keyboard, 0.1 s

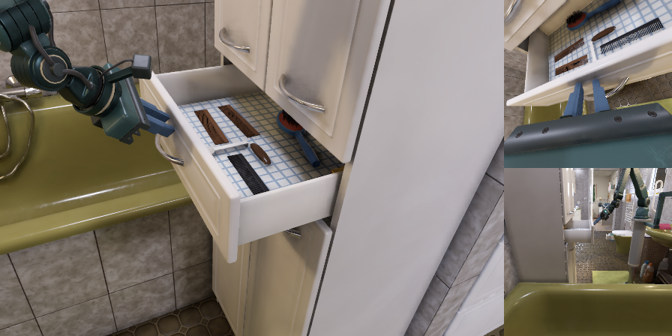R -127 359 599, 54 65 54, 42 34 -84, 18. Camera 1261, 4 59 80, 100 -6 0

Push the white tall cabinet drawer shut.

> d19 w10
